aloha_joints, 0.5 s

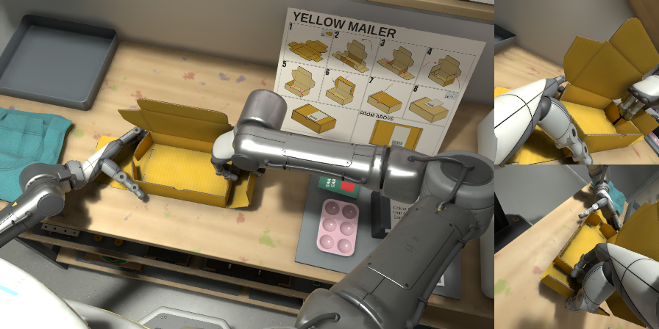R joints 62 49 -82 118 70 -60 -8, 510 -112 68, 1 -34 -94, -1 94 -34, 36, tips 13 16 135, 25 70 134, 6 67 133, -11 44 66. L joints -3 36 -31 116 60 -23 43, 493 106 38, 0 -93 -38, -100 0 0, 104, tips 8 15 131, 29 -158 100, 5 -144 126, -19 -156 105. Torso joints 804. Base. Camera 101 -188 969, 43 7 -90, 20 -98 2
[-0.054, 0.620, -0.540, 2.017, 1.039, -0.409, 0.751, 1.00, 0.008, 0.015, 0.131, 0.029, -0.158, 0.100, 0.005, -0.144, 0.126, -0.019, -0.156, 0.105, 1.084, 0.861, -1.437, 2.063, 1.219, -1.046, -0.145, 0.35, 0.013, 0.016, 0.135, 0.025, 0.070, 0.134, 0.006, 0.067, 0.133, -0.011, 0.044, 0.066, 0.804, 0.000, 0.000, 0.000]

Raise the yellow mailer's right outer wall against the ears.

[-0.054, 0.618, -0.541, 2.015, 1.040, -0.408, 0.750, 1.00, 0.009, 0.008, 0.134, 0.029, -0.159, 0.101, 0.005, -0.136, 0.131, -0.019, -0.156, 0.105, 1.086, 0.861, -1.437, 2.062, 1.219, -1.047, -0.145, 0.39, 0.014, 0.023, 0.135, 0.026, 0.081, 0.136, 0.006, 0.081, 0.136, -0.011, 0.043, 0.071, 0.803, 0.000, 0.000, 0.000]
